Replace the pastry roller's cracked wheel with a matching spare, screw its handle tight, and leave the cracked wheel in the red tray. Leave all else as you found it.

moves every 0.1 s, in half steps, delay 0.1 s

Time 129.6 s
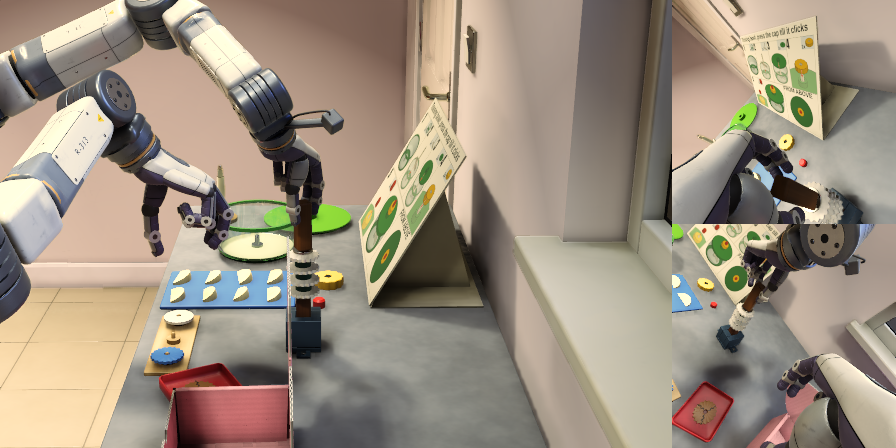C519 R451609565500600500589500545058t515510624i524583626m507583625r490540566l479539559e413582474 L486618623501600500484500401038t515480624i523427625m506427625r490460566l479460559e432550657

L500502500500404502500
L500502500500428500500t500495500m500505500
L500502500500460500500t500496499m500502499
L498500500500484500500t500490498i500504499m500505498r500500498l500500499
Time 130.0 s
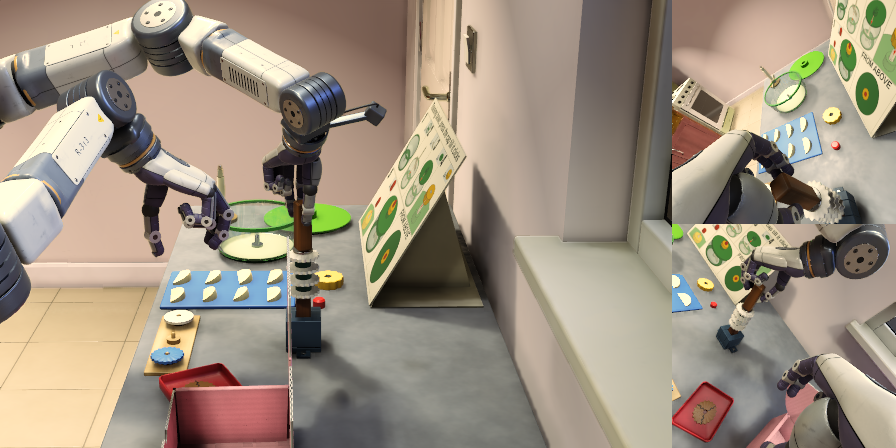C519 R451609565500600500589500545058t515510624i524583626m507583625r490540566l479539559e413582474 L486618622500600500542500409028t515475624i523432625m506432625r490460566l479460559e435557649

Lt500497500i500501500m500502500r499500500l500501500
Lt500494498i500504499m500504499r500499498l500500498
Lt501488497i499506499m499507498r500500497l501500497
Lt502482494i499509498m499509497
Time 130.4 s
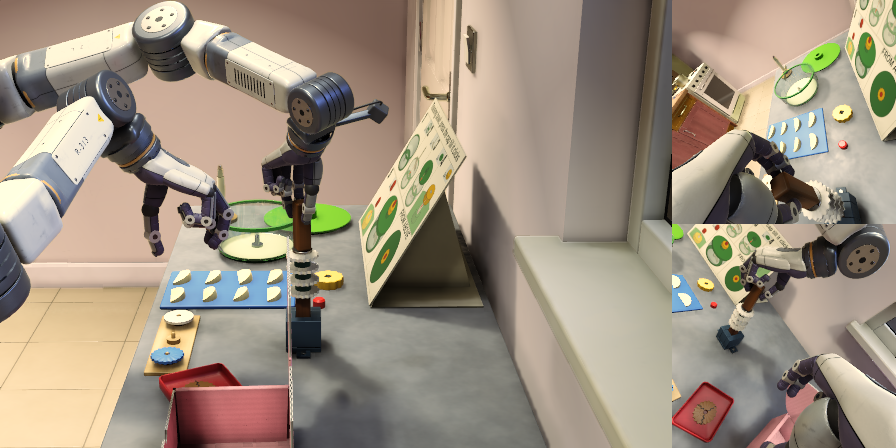C519 R450609565500600500589500545058t515510624i524583626m507583625r490540566l479539559e413582474 L486618622500600500545500411021t515470623i523434625m506434625r490460565l478461558e435557649

Lt502484495r500500497l501499498
Lt501482495i499509498m500510497r500500497l501499498
Lt501483494l500499498
Lt501482494r500500497l500500498
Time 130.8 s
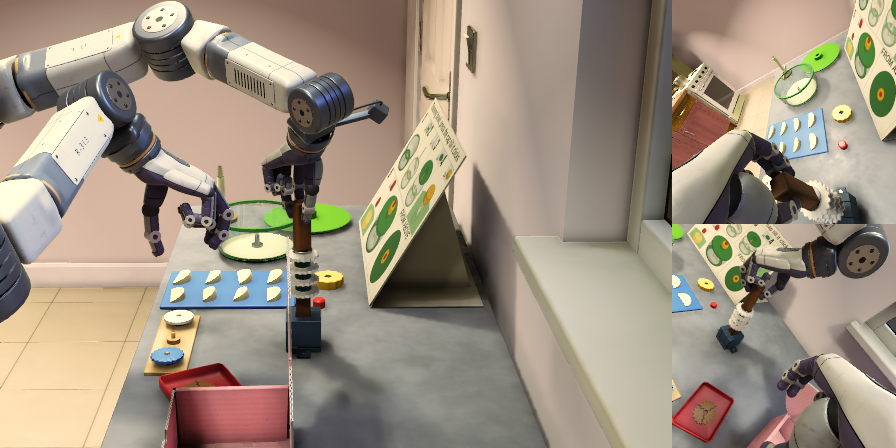C519 R450609565500600500589500545058t515510624i524583626m507583625r490540566l479539559e413582474 L486618623500600500544500410018t515469624i523435625m506436625r490460561l479460555e435557649

Li499509497l500500498
L502500500498512500500t503472488i498515495m499515493r500499498l500499498
L502500500498532500500t504463482i498519493m499519491r500499498
L500500500500562500500t504463481l500499499e487466529
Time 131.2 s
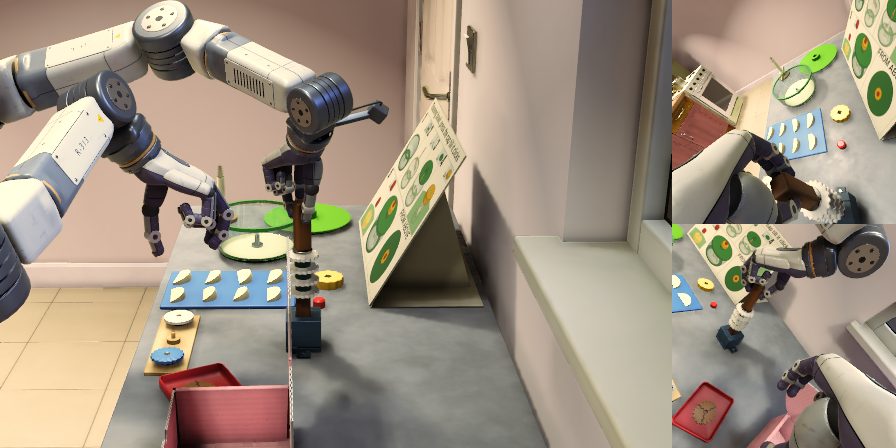C519 R451609565500600500589500545058t515510624i524583626m507583625r490540566l479539559e413582474 L486618623500600500537500407017t516468623i523436625m506436625r490459558l478459552e434556650

L500500500500592500500t504462481i498520493m499520491r499499499l500499499
L500500500500612500500i497520492r499499499e474448565
L500500500500620500500
L500502500500620498500
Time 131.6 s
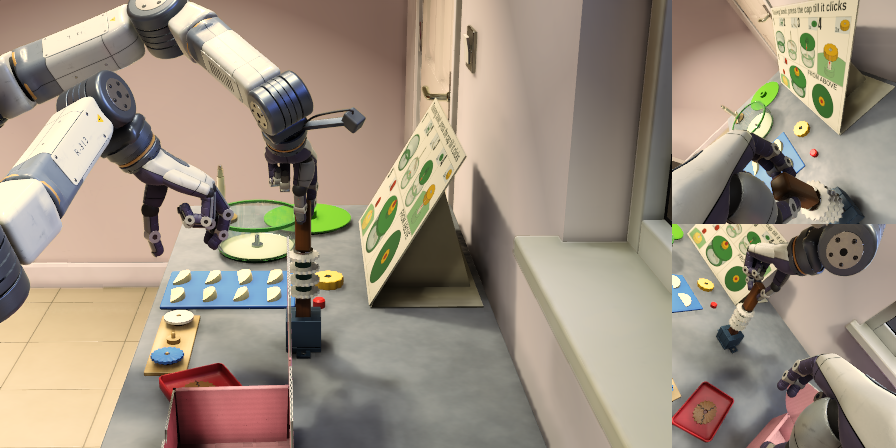C519 R450609565500600500589500545058t515510624i524583626m507583625r490540566l479539559e413582474 L486618623500600500471500404017t515468624i524436625m507436625r490458557l478458551e430548661

L500502500498620500500r500499499e465476598
L500500500498622500500
L498502500500622500500e460500606
L498502500500622500500
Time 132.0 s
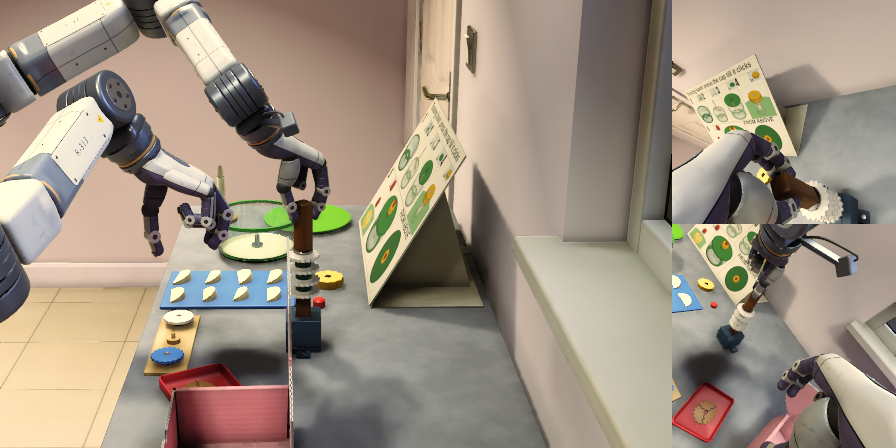C519 R450609565500600500589500545058t515510624i524583626m507583625r490540566l479539559e413582474 L486618622500600500411500454017t515468624i524436625m507437625r490457556l478458551e424545680

L500502500500622500500e461528602
L500502500498614500500
L500502500498602500500
L500502500498594500500e483544552
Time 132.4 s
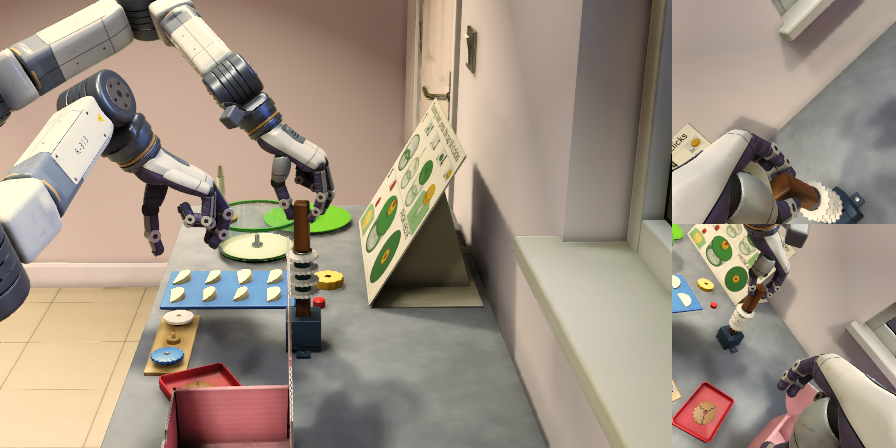C519 R450609565500600500589500545058t515510624i524583626m507583625r490540566l479539559e413582474 L486618622500600500404500527017t515468624i524436625m507437625r490457556l478458551e417551697

L502502500500590500500
L502502500500588500500
L502502502500588500500
L502502502500592500500
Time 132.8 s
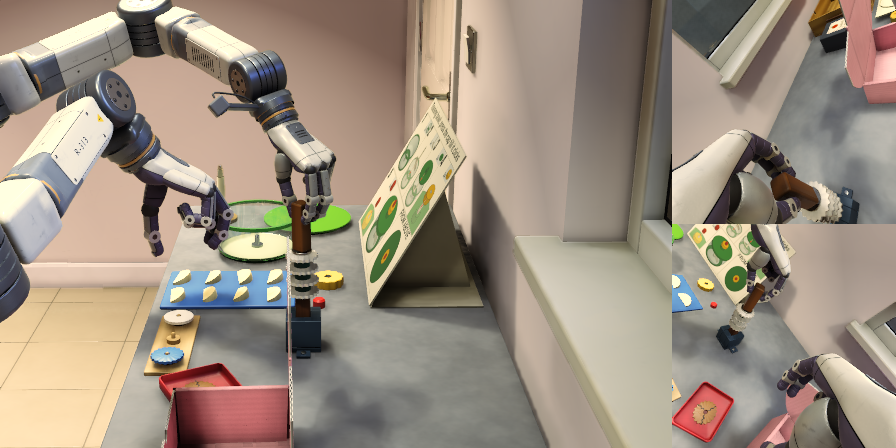C519 R450609565500600500589500545058t515510624i524583626m507583625r490540566l479539559e413582474 L486618622500600500434500575017t515468624i524437625m507437625r490457556l478458551e417561702

L500502502500596500500
L500502498500604500500
L500502498500612500500
L500502498500620500500e560532410
